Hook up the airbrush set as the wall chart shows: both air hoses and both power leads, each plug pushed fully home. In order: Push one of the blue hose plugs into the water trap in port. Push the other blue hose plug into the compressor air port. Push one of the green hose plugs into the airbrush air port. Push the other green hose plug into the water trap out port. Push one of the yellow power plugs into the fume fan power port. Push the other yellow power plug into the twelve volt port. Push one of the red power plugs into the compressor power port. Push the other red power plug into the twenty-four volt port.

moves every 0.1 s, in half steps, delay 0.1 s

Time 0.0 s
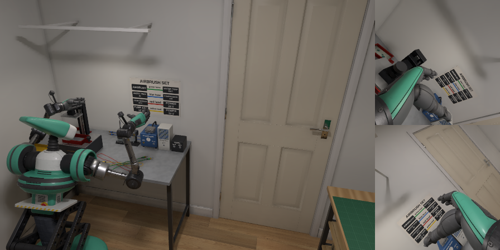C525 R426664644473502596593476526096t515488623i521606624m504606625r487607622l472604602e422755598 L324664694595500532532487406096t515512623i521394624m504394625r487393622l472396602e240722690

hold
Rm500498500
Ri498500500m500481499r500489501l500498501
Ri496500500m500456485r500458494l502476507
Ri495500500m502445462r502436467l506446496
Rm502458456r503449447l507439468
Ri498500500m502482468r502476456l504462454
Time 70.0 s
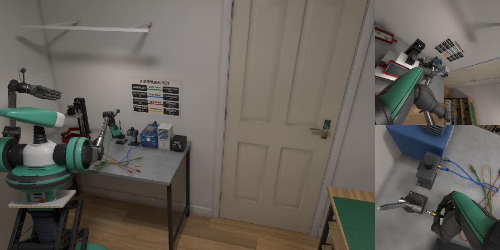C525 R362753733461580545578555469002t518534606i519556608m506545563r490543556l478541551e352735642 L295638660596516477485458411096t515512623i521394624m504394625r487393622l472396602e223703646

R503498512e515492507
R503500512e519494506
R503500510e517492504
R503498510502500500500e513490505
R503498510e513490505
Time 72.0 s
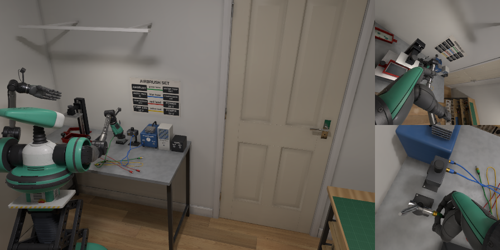C525 R364753740462581545578554469001t515535606i518556608m506545563r490543556l478541551e358728646 L295638659596516477485458411096t515512623i521394624m504394625r487393622l472396602e223703646

R506500520
R506500518
hold
hold
hold
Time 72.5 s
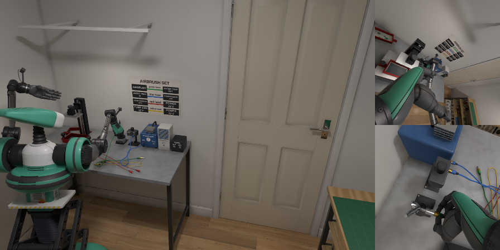C525 R364753742462581545578554469000t514535605i518557608m506545563r490543556l478541551e358725647 L295638659596516477485458411096t515512623i521394624m504394625r487393622l472396602e223703646

R503500508
R502502502
R500502496
R499502492
R499502492
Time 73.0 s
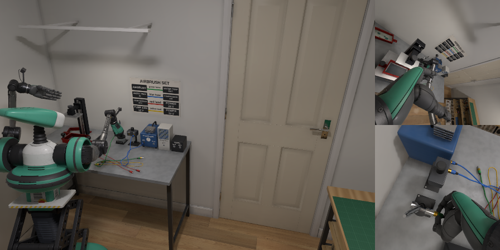C525 R364753741462580546578554469001t515535606i518556608m506545563r490543556l478541551e358727646 L295638660596516477485458411096t515512623i521394624m504394625r487393622l472396602e223703646

hold
hold
R500500498498500500500t502512494i503488493
Rt501504498i501496498
Rt500499500i500501500
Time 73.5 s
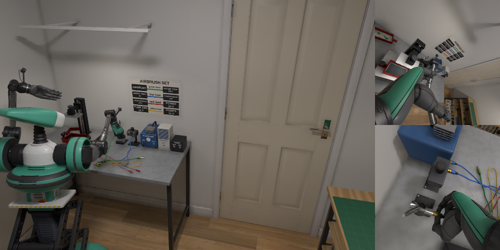C525 R364753741462581545578554470001t516535606i518556608m506545563r490543556l478541551e358727646 L295638660596516477485458411096t515512623i521394624m504394625r487393622l472396602e223703646

R503498494t500498500
R510484481500502498500t500498500i500502499
R523466466498506496500t500497500i500502499
R544454456497516492500t500495500i499507500m500500502r500499501l500499501
R562452454495524490500t501494500i499509500m500499506r500500503l501498503e504506498
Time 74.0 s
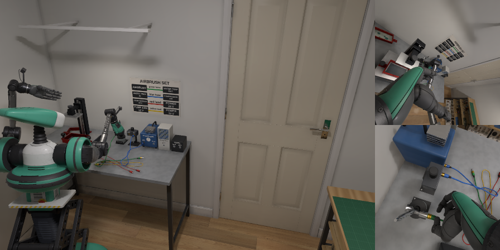C525 R368748736465582546578552466006t516531606i518559608m506545563r490543556l478541551e359730645 L295638660596516477485458411096t515512623i521394624m504394625r487393622l472396602e223703646

R575462461495532486500t501496500m500498507r500499504l500498505e484496504
R575476469492534485500m500499507r500497504e476486506
R572486473492536483500m500500506r500498505l500500502e480484506
R568488471494536480500r500499505l500501503e488488503
R561490468494534476500r500500504e490496501
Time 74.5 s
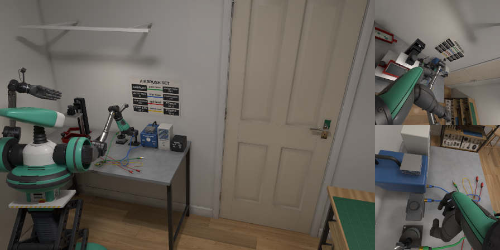C525 R387741727489587548571541443014t517526606i517567608m506543573r490540562l478539556e357729645 L295638660596516477485458411096t515512623i521394624m504394625r487393622l472396602e223702646

R555490465494532476500e488502499
R548496459494532476500r500500501l501500501e485510495
R544500454494534475500r500500501e483516492
R537512446494534475500e479522486
R530524437492534477500l500499501e472530483
